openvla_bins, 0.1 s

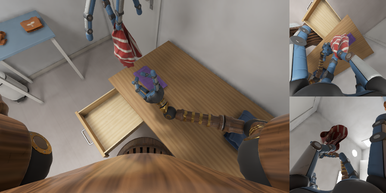R -28 -110 684, -64 -74 -21, -66 67 -34, 22, tips 0 -22 176, 139 0 164, 0 19 175, -143 0 160. L -108 -279 466, 0 46 89, -68 -66 33, 0, tips 0 9 182, 115 0 177, 0 -9 184, -115 0 177. Base. Head 0 63. Camera 1592, 0 -45 -89

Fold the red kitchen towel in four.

128 128 128 128 128 128 47 128 128 128 128 128 128 128 128 128 128 128 128 128 128 128 128 128 128 0 128 128 128 128 128 128 128 128 128 128 128 128 128 128 128 128 128
